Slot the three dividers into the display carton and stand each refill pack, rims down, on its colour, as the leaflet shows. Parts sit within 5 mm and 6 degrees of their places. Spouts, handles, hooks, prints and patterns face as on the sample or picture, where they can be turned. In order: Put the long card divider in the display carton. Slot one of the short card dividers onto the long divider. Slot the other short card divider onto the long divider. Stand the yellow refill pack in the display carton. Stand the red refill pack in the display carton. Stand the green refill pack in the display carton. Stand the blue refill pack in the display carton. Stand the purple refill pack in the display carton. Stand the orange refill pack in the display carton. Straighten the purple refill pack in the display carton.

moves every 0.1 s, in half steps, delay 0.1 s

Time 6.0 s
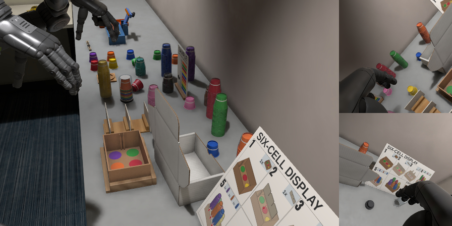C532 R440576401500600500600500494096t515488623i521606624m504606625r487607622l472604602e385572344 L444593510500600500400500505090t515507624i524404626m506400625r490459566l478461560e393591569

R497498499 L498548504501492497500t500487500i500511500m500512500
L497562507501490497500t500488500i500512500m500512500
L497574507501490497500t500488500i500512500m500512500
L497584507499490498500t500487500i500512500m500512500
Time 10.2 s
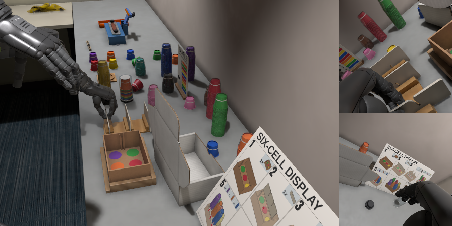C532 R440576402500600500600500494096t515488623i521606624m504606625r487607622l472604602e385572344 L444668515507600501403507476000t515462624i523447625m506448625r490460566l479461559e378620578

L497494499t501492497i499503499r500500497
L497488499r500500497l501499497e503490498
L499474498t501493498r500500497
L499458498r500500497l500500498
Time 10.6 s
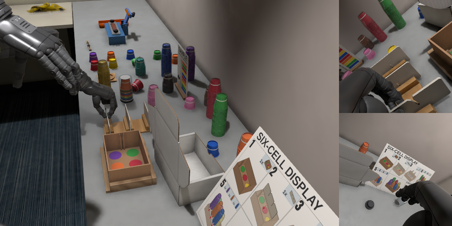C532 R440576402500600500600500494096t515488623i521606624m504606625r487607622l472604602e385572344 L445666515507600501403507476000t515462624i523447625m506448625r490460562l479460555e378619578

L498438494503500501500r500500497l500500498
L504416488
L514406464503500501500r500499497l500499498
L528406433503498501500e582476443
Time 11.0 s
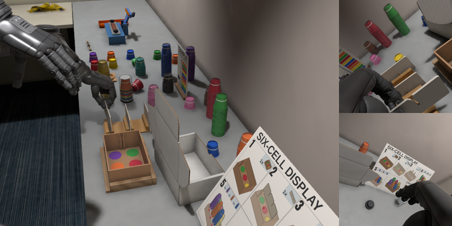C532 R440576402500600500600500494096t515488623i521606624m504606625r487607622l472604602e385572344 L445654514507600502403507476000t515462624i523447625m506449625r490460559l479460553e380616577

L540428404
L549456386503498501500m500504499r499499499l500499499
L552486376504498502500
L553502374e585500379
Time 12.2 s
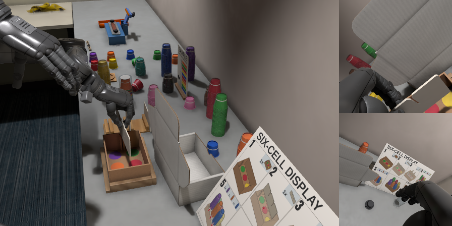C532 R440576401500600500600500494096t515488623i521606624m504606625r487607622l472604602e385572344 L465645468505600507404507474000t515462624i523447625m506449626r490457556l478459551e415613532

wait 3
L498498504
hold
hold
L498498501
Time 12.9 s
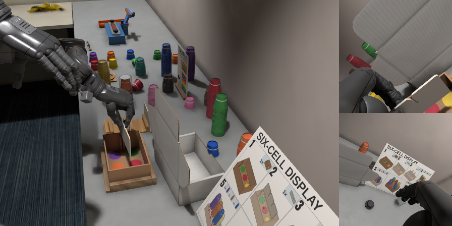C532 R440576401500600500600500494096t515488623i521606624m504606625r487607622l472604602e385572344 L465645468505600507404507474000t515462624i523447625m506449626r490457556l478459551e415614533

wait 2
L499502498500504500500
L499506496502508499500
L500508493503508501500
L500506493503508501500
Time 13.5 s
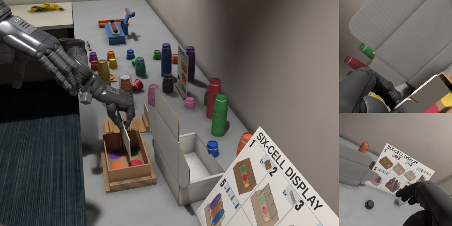C532 R440576401500600500600500494096t515488623i521606624m504606625r487607622l472604602e385572344 L466646467506600507403507477000t515462624i523447625m506449626r490457556l478459551e415614533

L500506493503510501500
L500508493503510498500t499493497i500503499m499505497
L499512496502506499500
L499518496
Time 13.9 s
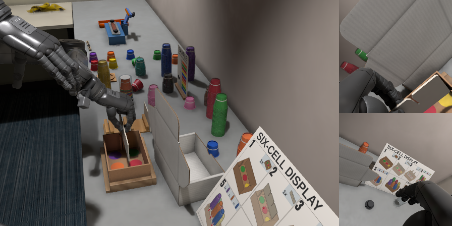C532 R440576401500600500600500494096t515488623i521606624m504606625r487607622l472604602e385572344 L466648466506599509402508484000t515462624i524447625m506449625r490457556l478459551e415615532

L499518498
L499516498
L499510496
L501504494
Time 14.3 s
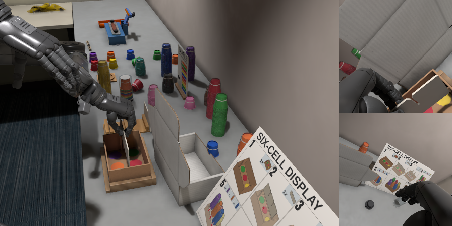C532 R440576401500600500600500494096t515488623i521606624m504606625r487607622l472604602e385572344 L466652465506599509402508484000t514462624i524447625m506449625r490457556l478459551e415616532

L498502497497500499500
L497504502494500499500
L497506507493500497500
L497504509493500497500
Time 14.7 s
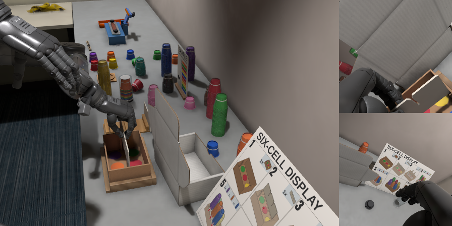C532 R440576401500600500600500494096t515488623i521606624m504606625r487607622l472604602e385572344 L466653464507600507402508484000t514462624i524447625m506449625r490457556l478459551e415617532

L497504507
L498506504
L498510501
L497514502
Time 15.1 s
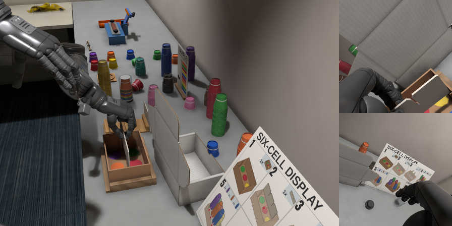C532 R440576401500600500600500494096t515488623i521606624m504606625r487607622l472604602e385572344 L466655465508600505402508483000t514462624i524447625m506449625r490457556l478459551e414619534

hold
hold
hold
L499510503e499500503
L499524503e498506501
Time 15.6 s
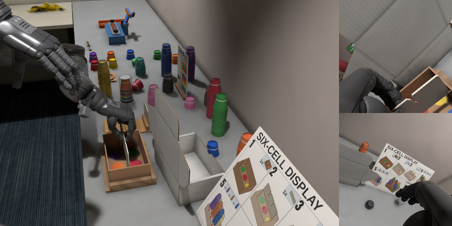C532 R440576401500600500600500494096t515488623i521606624m504606625r487607622l472604602e385572344 L466656465508600505402508483000t514462624i524448625m506449625r490457556l478459551e413620534

L498540501e496516501
L498546501
L498544501
L498536501
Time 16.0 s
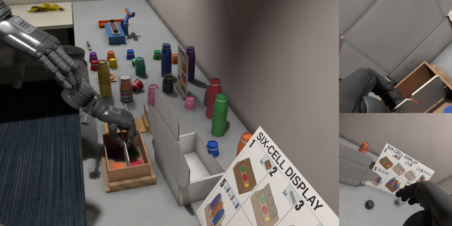C532 R440576401500600500600500494096t515488623i521606624m504606625r487607622l472604602e385572344 L466664465508600505402508483000t514462624i524448625m506449625r490457556l478459551e412624534

L498524501
L498514501
L498506501
hold
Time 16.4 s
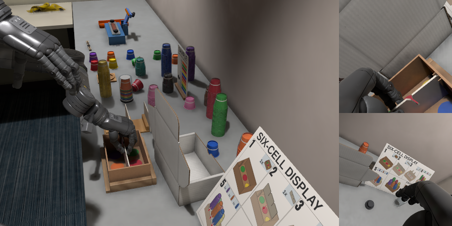C532 R440576401500600500600500494096t515488623i521606624m504606625r487607622l472604602e385572344 L466669465508600505402508483000t514462624i524448625m506449625r490457556l478459551e412626534

hold
L498496501t500494498i499502499m500503498
L498492501t500498500i500501500m500501500
L498480501t500501500i500499500m500499500
L496466505t500501500i500499500m500499500
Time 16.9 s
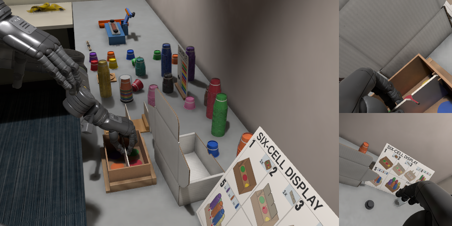C532 R440576401500600500600500494096t515488623i521606624m504606625r487607622l472604602e385572344 L466669465508600505402508483000t514463624i523447625m506449625r490457556l478459551e412626534

L486454522t500502500i500498500m500498500
L472450545498498501500t500502500i500497500m500498500e489476545
L451460578498496501500t500506500i500493500m500493500r500501501l500501501e473478578
L437472607497496499500t500511500i500488500m500486499r500500503l500501504e452484604
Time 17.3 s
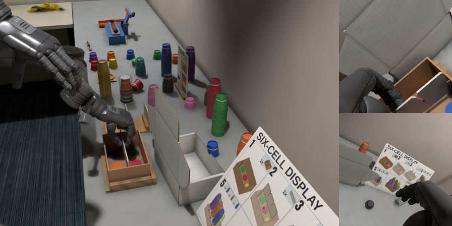C532 R440576401500600500600500494096t515488623i521606624m504606625r487607622l472604602e385572344 L463661471508600504402508483006t514466624i524444625m506446626r490457556l478459551e410621542

L440484626498494501500t500512500i500487500m500485500r500501504l500501503e434490618
L458488636497494502500t501507500r500503505l501502503e422486617
L491490638t501502500r500503504l501502503e417480606
L518490635498496501500r500502504l501501503e420476589
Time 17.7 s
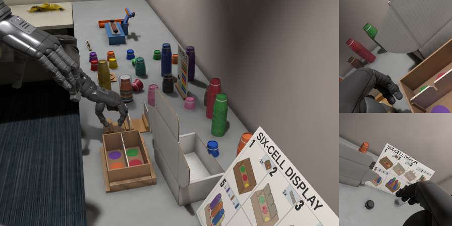C532 R439576401500600500600500494096t515488623i521606624m504606625r487607622l472604602e385572344 L454658492507600503402508479031t515477624i524431625m506431625r490459561l478460555e399620560

L536490613498496501500r500500502e439478560
L541492590498496501500r500500502l500500502
L535494563
L523496538r500499502
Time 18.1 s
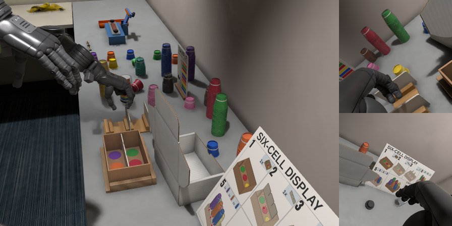C532 R440576402500600500600500494096t515488623i521606624m504606625r487607622l472604602e385571344 L459656515506600502403507477032t515477624i524430625m506430625r490460564l479461558e387615573

L511496517
hold
hold
hold
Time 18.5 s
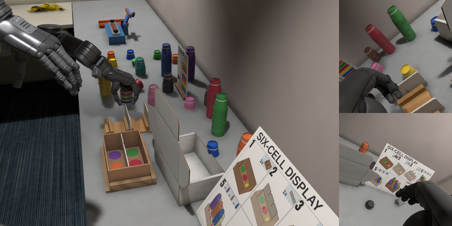C532 R440576402500600500600500494096t515488623i521606624m504606625r487607622l472604602e385572344 L462656520506600501403506476032t515477624i524430625m506430625r490460566l478462559e385615575

hold
hold
L498498497
hold
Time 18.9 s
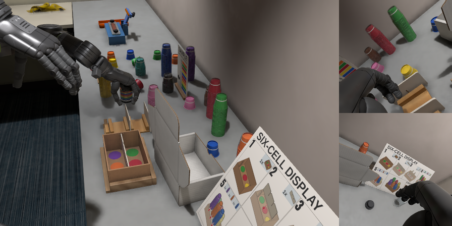C532 R440576402500600500600500494096t515488623i521606624m504606625r487607622l472604602e385572344 L462656520506600502403507476032t515477624i524430625m506430625r490460566l478462559e385615575

hold
hold
L499514498t500498500i500502500m500503500
L498530501499498498500t500496500i500505500m500505500
L498544501t500496500m500505500
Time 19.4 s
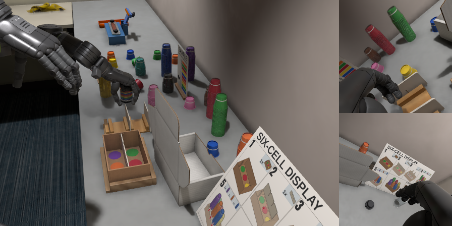C532 R440576402500600500600500494096t515488623i521606624m504606625r487607622l472604602e385572344 L462657520506600502403507476031t515476624i524430625m506430625r490460566l478462559e385615575

L498544501t500496500i500505500m500505500
L499538498t500497500i500505500m500505500
L497528499t500497500i500505500m500505500
L498516501t500496500i500505500m500505500
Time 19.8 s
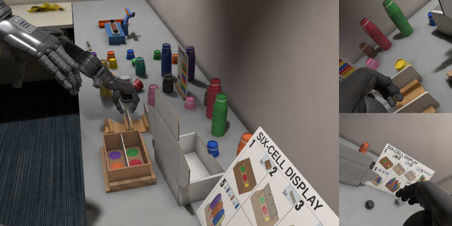C532 R440576402500600500600500494096t515488623i521606624m504606625r487607622l472604602e385572344 L463666520507600501403507476018t515471624i524438625m506438626r490460566l478462559e384619574

L498508501i500505500m500505500
Lt500496500i500505500m500505500
Lt499496500i500505500m500506500
Lt499496500i500505500m500506500
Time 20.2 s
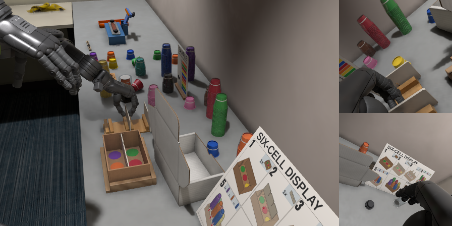C532 R440576402500600500600500494096t515488623i521606624m504606625r487607622l472604602e385572344 L463668520507600501403507476007t515467624i524444626m506444626r490460566l478462559e384620574

Lt500496500i500505500
Lt500496500
Lt500498499i499502499m500502498
Lt501493497i499503498m500504497r500500498l501499499
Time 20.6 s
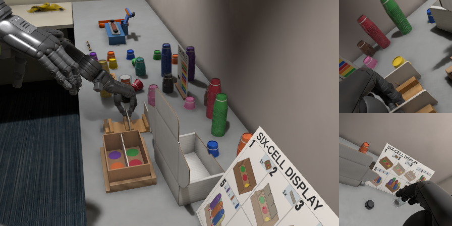C532 R440576402500600500600500494096t515488623i521606624m504606625r487607622l472604602e385572344 L463668520507600501403507476001t515464625i524448626m506448626r490460566l478462559e384620574

L499494498t501489496i499504498m500506497r500500497l501499497
L499488498i499504498r500500497
L499474498500502500500r500500497l501500497
L497460499502504499500r500500497
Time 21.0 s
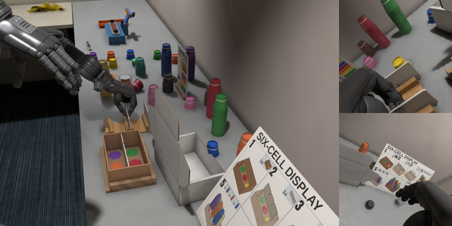C532 R440576402500600500600500494096t515488623i521606624m504606625r487607622l472604602e385572344 L463668520507600501403507476000t515463624i524449625m507449625r490460563l479461557e384619574

L496442498502514499500r500500497l500500498
L496430493502528499500r500500497l500500498e492468513
L493418483502542499500e488458518
L487410470502552499500r500499497l500499498e490462514
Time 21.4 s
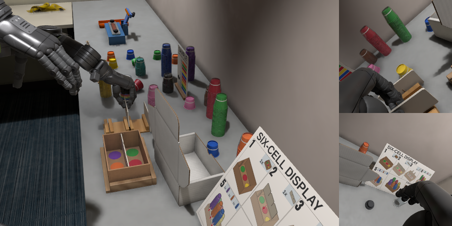C532 R440576402500600500600500494096t515488623i521606624m504606625r487607622l472604602e385572344 L462656519508600501401508489000t515463624i524449625m507449625r490460560l479461554e382613577

L480416448502558499500
L473432424503560498500
L470462407503560498500r499499499l500499499
L470486400503558498500
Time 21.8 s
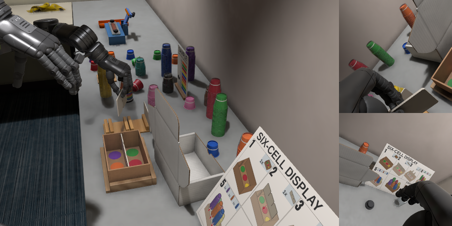C532 R440576402500600500600500494096t515488623i521606624m504606625r487607622l472604602e385572344 L459642510509600500403508522000t515463624i524449625m507449625r490459557l479460552e383610577

L476500396502558499500
L486506392502558499500r500499499e549506458
L502508395502558499500
L518510397503558498500
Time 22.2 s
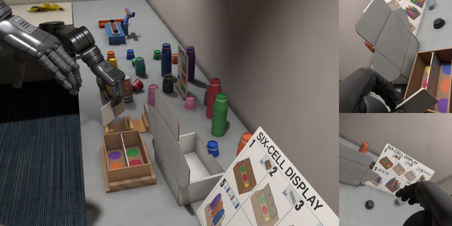C532 R440576402500600500600500494096t515488623i521606624m504606625r487607622l472604602e385571344 L455642487509600499422508562000t515463624i524449625m507449625r490458556l478459551e394611568

L532510400502558499500
L544510404501560497500
L550506416501554497500
L548506432502548496500
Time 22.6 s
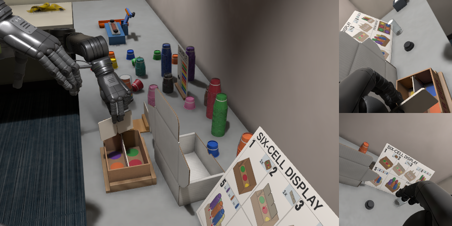C532 R440576401500600500600500494096t515488623i521606624m504606625r487607622l472604602e385572344 L462644468509600496453507588000t515463624i524449625m507449625r490458556l478459551e406613552

L539502450502536496500
L527502468501526497500
L515500483499514498500
L506498494
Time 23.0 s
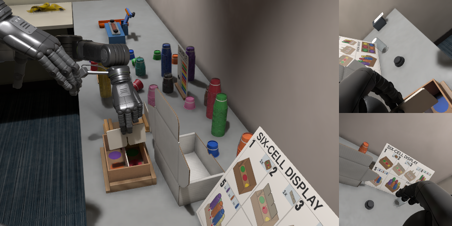C532 R440576401500600500600500494096t515488623i521606624m504606625r487607622l472604602e385571344 L469645459509600495473507596000t515463624i524449625m507449625r490458556l478459551e411614542

L500498500
hold
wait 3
L498498504
hold
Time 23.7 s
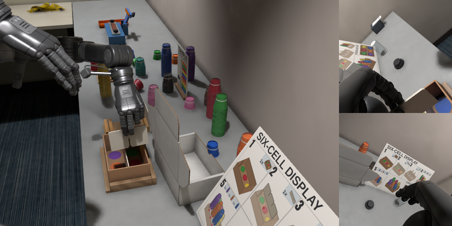C532 R440576401500600500600500494096t515488623i521606624m504606625r487607622l472604602e385571344 L470645458509599495476507597000t515463624i524449625m507449625r490458556l478459551e412614540

hold
hold
L493504500502504499500
L487508499503506498500i499503499m499506497l500499500
